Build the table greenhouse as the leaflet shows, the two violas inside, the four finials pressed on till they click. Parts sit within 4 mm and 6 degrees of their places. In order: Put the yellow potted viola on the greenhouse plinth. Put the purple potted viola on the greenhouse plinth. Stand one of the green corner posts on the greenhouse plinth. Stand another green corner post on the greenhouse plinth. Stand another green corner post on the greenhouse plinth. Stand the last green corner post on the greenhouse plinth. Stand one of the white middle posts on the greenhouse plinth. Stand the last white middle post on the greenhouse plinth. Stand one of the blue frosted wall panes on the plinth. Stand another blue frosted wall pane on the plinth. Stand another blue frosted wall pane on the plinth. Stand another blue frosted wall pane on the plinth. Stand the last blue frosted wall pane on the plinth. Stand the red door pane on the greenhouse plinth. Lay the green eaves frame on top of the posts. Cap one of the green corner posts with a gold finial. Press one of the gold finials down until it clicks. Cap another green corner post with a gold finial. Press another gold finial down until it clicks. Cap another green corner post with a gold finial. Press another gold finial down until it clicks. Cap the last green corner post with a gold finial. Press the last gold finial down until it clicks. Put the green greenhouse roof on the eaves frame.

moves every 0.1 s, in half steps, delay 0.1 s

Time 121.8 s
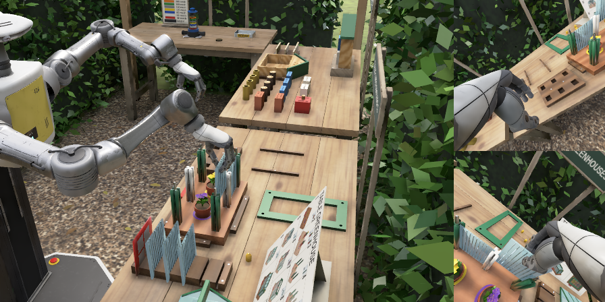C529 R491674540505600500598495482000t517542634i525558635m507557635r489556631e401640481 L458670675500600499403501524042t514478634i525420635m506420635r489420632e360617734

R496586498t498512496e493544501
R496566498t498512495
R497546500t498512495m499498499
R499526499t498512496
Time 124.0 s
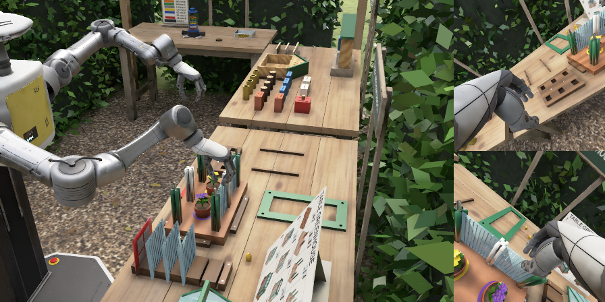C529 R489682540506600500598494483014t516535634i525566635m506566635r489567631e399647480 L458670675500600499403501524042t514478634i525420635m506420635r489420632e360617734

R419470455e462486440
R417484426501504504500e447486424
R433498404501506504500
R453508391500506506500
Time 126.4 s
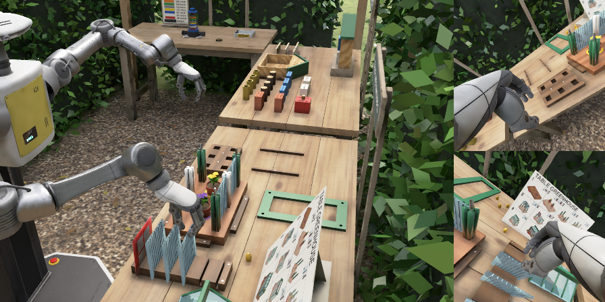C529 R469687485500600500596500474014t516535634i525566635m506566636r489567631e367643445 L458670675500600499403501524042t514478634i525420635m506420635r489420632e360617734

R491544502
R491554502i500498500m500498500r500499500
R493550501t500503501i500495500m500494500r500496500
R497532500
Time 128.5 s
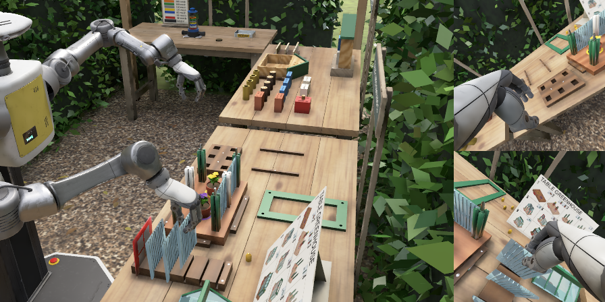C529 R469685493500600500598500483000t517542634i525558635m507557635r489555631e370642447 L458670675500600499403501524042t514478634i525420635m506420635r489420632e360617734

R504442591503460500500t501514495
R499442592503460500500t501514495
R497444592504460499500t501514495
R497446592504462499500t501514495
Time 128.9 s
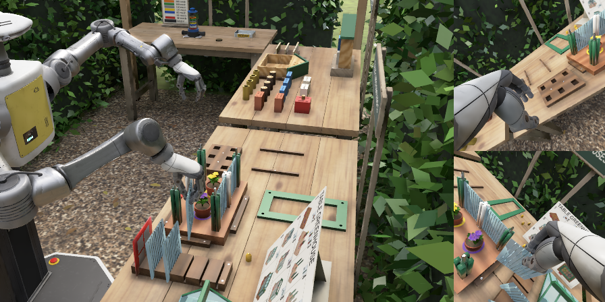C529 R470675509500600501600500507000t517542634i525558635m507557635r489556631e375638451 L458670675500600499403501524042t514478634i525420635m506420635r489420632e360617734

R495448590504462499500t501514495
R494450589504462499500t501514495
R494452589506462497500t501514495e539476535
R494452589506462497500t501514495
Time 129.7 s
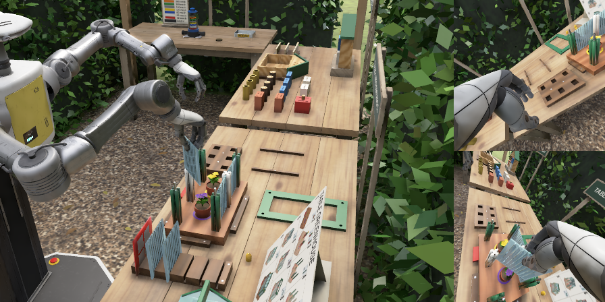C529 R468656547500600507582496558000t517542634i525558635m507557635r489556631e390630464 L458670675500600499403501524042t514478634i525420635m506420635r489420632e360617734

R517464579507462496500t501514495
R524468578509462495500t500514495
R533472575509462495500t500514495
R539474573509462492500t500514495
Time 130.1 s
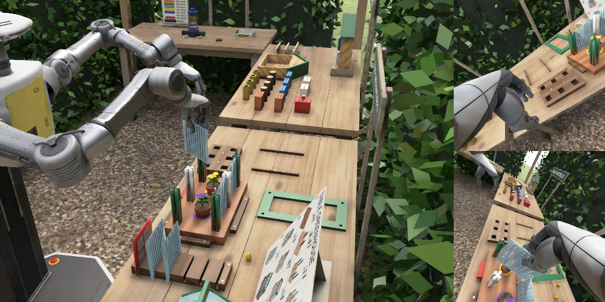C529 R473648566500599512560490579000t517542634i525558635m507557635r489556631e401628481 L458670675500600499403501524042t514478634i525420635m506420635r489420632e360617734

R547484570509464492500t500514495
R555494567509464492500t500514495
R554516557509468492500t500514495
R544532546507474493500t500514495
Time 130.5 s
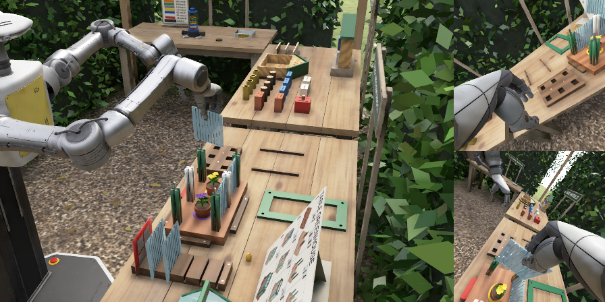C529 R483646580500598518537483591000t517542634i525558635m507557635r489556631e409628501 L458670675500600499403501524042t514478634i525420635m506420635r489420632e360617734

R527538527504484496500t500514495
R511530509t500514495
R499516499t500514495
Rt500514495
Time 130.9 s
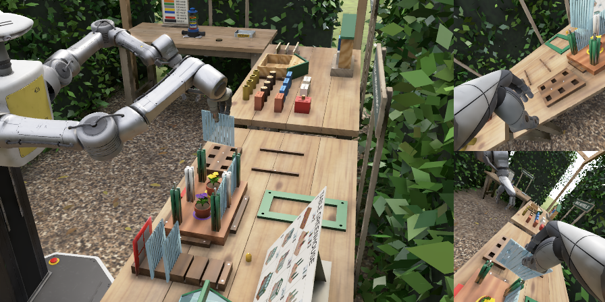C529 R489653586500598521527480594000t517542634i525558635m507557635r489556631e411631508 L458670675500600499403501524042t514478634i525420635m506420635r489420632e360617734

Rt500514495
Rt500514495
R499500499501500499500t500514495
R497506497501496499500t500514495
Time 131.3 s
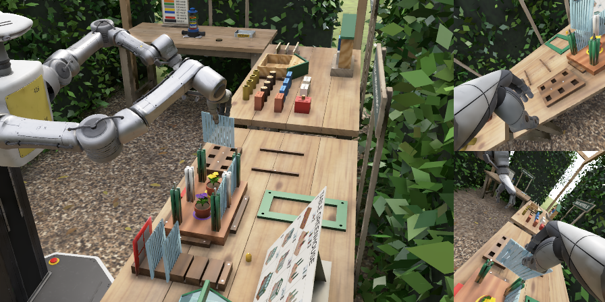C529 R489653586500598521527480594000t517542634i525558635m507557635r489556631e411631508 L458670675500600499403501524042t514478634i525420635m506420635r489420632e360617734

R496512498501492499500t500514495
R496518501501488499500t500514495
R496522501501486499500t500514495
R497522500t500514495
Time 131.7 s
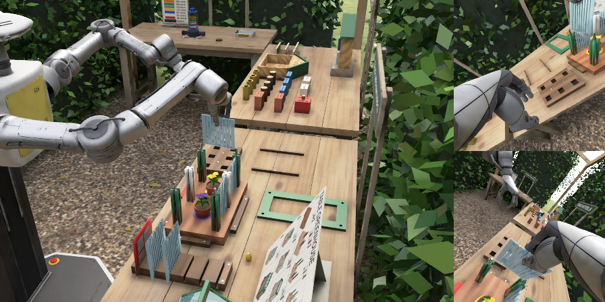C529 R489656586500597522523478595000t517542634i525558635m507557635r489556631e411633509 L458670675500600499403501524042t514478634i525420635m506420635r489420632e360617734

R496520498500496500500t500514495
R496516498t500514495
R496510498t500514495
R499504499500500497500t500514495e501494504
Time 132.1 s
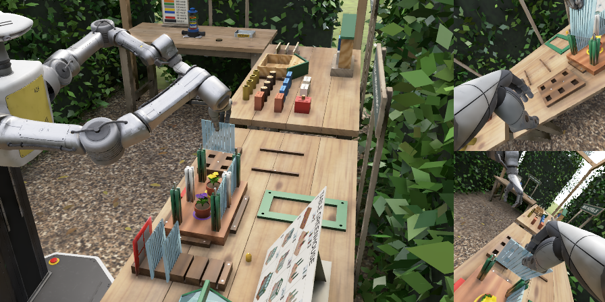C529 R488660586499597522518478596000t517542634i525558635m507557635r489556631e412635510 L458670675500600499403501524042t514478634i525420635m506420635r489420632e360617734

R499502499499500496500t500514495e499496501
R493500498499500493500t500514495
R489502499498500491500t500514495
R489500494496500496500t500514495
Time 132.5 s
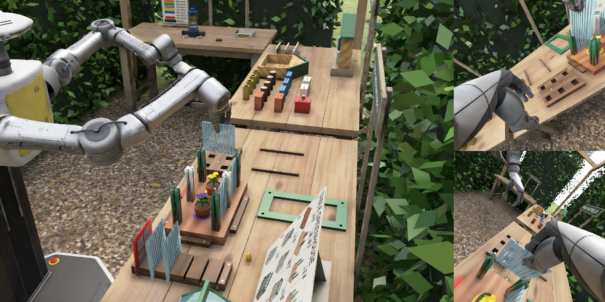C529 R489662587502598522518478596000t517542634i525558635m507557635r489556631e411635509 L458670675500600499403501524042t514478634i525420635m506420635r489420632e360616734

R492500494494500500500t500514495
R497498508487500504500t500514495
R502502523478500506500t500513495
R504508534474500507500t500514495
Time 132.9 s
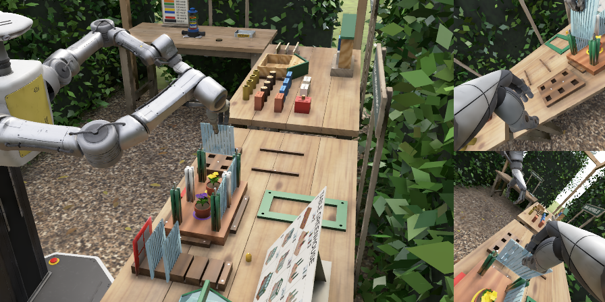C529 R488662586503599517517483597000t517542634i525558635m507557635r489556631e411634509 L458670675500600499403501524042t514478634i525420635m506420635r489420632e360617734

R504512531476500506500t500513495
R500508518484500503500t500513495
Rt500513495
Rt500513496
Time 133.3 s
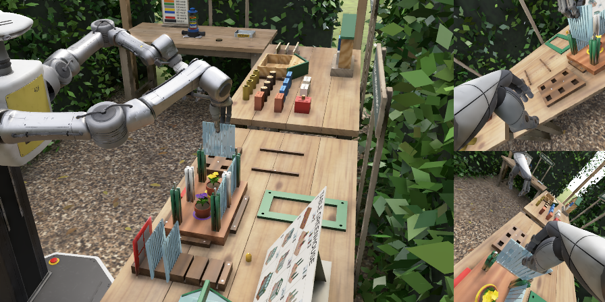C529 R489665592498600501518499598000t517542634i525558635m507557635r489556631e413628523 L458670676500600499403501524042t514478634i525420635m506420635r489420632e360617734

Rt499513496
Rt499514496
Rt499514495
R496504501t499514495
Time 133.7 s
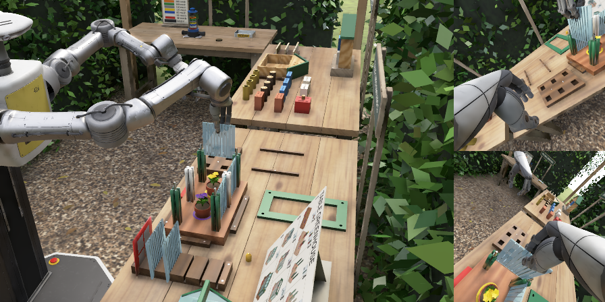C529 R489665592498600501518499598000t517542634i525558635m507557635r489556631e413628523 L458670675500600499403501524042t514478634i525420635m506420635r489420632e360617734

R494514500t499513495
R494536500501500499500t499513495
R493560498503500497500t499513495
R494584500t499513495
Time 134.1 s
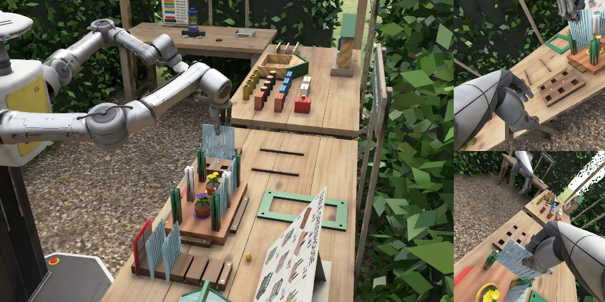C529 R489670592499600501518499598000t517542634i525558635m507557635r489556631e413633521 L458670675500600499403501524042t514478634i525420635m506420635r489420632e360617734

R496594498t499513496e497548503
R496586498t499513496e497542508
R496564498t499513496
R494542500t499514495
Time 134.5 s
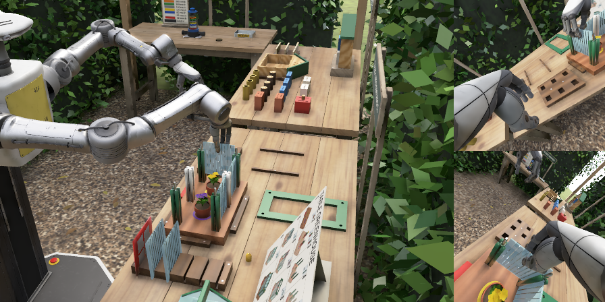C529 R489686592499600502518498598000t517542634i525558635m507557635r489556631e412640521 L458670675500600499403501524042t514478634i525420635m506420635r489420632e360617734

R496526498t499513495
R497514497t499513495
R497504497t499513495
Rt499513496
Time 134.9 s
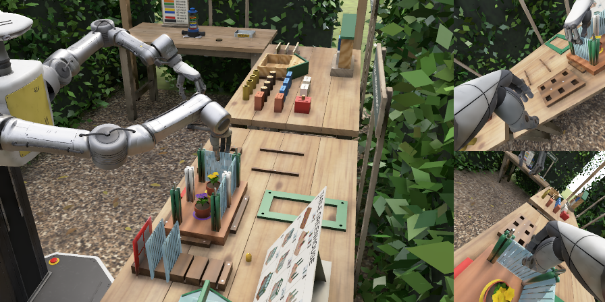C529 R488693592500600502518498598000t517542634i525558635m507557635r489556631e412645521 L458670675500600499403501524042t514478634i525420635m506420635r489420632e360617734

Rt499513496
Rt499513496
Rt499507498i499497499m500498499r500499500
Rt500500499i500499500m500499500r500499500
Rt500499500i500501500m500501500r500501500
Rm500501500
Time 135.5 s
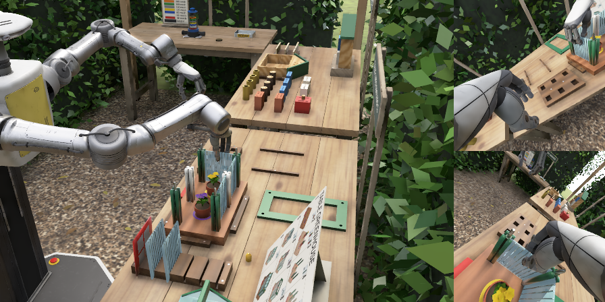C529 R488693592500600502518498598000t517541634i525558635m507557635r489556631e412645521 L458670675500600499403501524042t514478634i525420635m506420635r489420632e360617734

R496496498t500500499i500502500m500502500r500502500
R496492498t500499500m500502500r500502500
R496484498t499496500i500505500m500505500r500506500
R496474498t499492500i500508500m500510500r500511500
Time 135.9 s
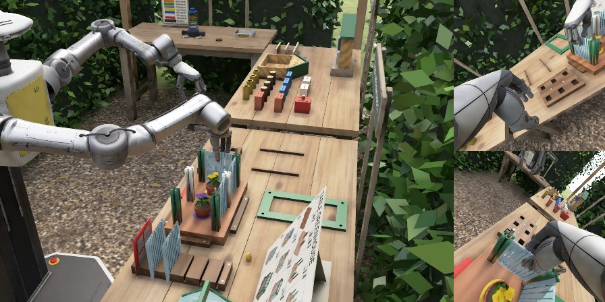C529 R488693592500600502518498598004t517539634i525560635m507559635r489558631e412644521 L458670675500600499403501524042t514478634i525420635m506420635r489420632e360617734

R497458497t500498500i500503500m500505500r500505500
R496440496t500499500i500502500m500503500r500504501
R490434477500508500500
R481442449500522500500i500501500
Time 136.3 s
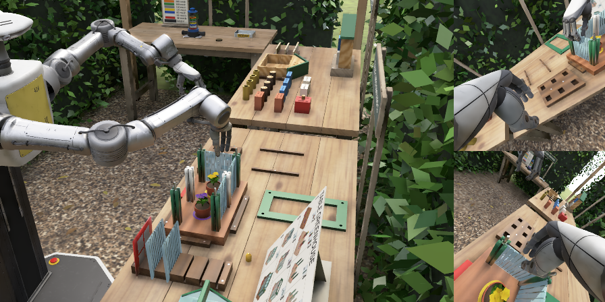C529 R488683592500600502518498598014t516535634i525565635m507566635r489566631e412640518 L458670675500600499403501524042t514478634i525420635m506420635r489420632e360617734

R474458424500534500500e483494394
R471470413499538501500e475494391
R469482412500538503500e471496399
R470488416500538503500e468502411
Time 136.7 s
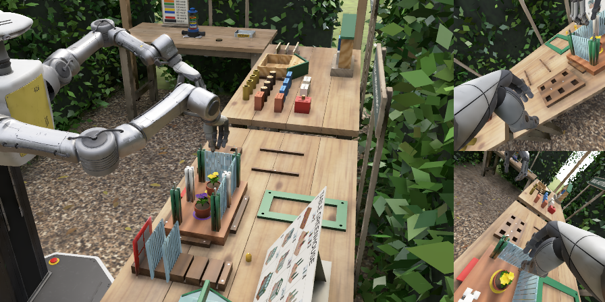C529 R484676577500600501540499591015t516535634i525566635m507566635r489566632e407639495 L458670675500600499403501524042t514478634i525420635m506420635r489420632e360617734

R472490415501540501500
R471492413500540500500
R471496413499538501500
R472496415499538501500
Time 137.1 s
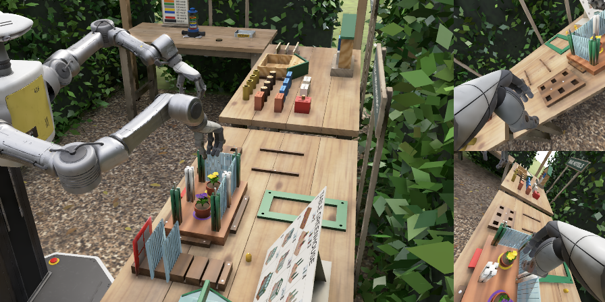C529 R479674562500600502562499579015t516535634i525566635m507566635r489566632e401639481 L458670675500600499403501524042t514478634i525420635m506420635r489420632e360617734

R473498414499538501500
R472500412499540501500
R471502413500540503500
R472502415500538500500
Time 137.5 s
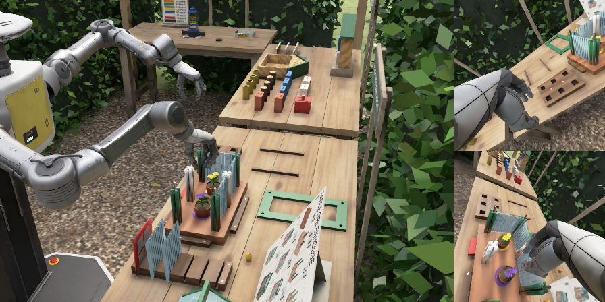C529 R474674542500600501583500556015t516535634i525566635m507566635r489566632e389640464 L458670675500600499403501524042t514478634i525420635m506420635r489420632e360617734

R472502415500538500500
R472506415499538501500
R471508413499538501500e455496459
R472508415499538501500
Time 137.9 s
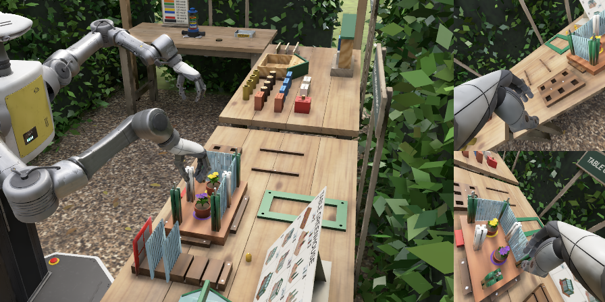C529 R469675527500600501594500535015t516535634i525566635m507566635r489566632e382641456 L458670675500600499403501524042t514478634i525420635m506420635r489420632e360617734

R471512413499540501500
R472514415499540501500
R473516414499538501500
R473520414500538500500
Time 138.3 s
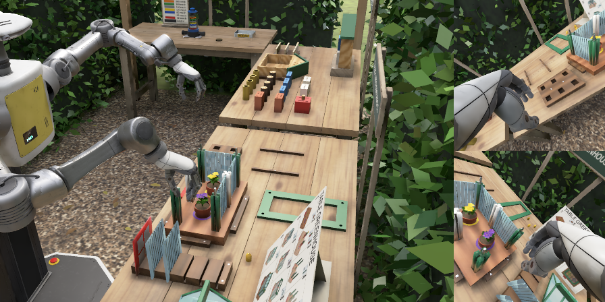C529 R463678507500600501600500504015t516535634i525566635m507566635r489566632e370641447 L458670675500600499403501524042t514478634i525420635m506420635r489420632e360617734

R472526418500538500500
R473532425497534500500
R480532442497526500500
R488532465499516501500e486508494
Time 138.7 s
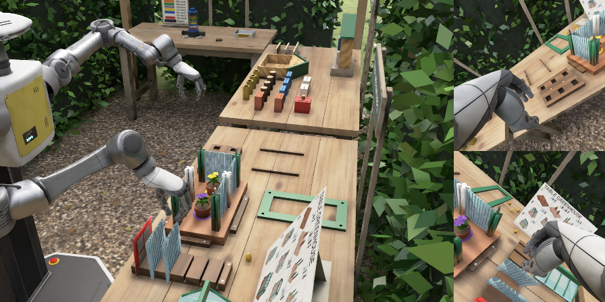C529 R459683493500600500598500481015t516535634i525566635m507566635r489566632e363643443 L458670675500600499403501524042t514478634i525420635m506420635r489420632e360617734

R494522484500508500500
hold
hold
R497498500
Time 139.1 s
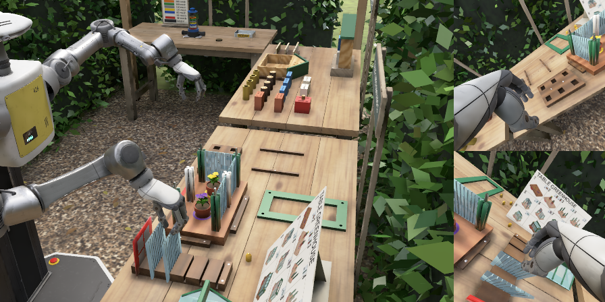C529 R458687488500600500596500474015t516535634i525566635m507566635r489566632e360644442 L458670675500600499403501524042t514478634i525420635m506420635r489420632e360617734

hold
R497506500
R496516501
R493532504
R491550502
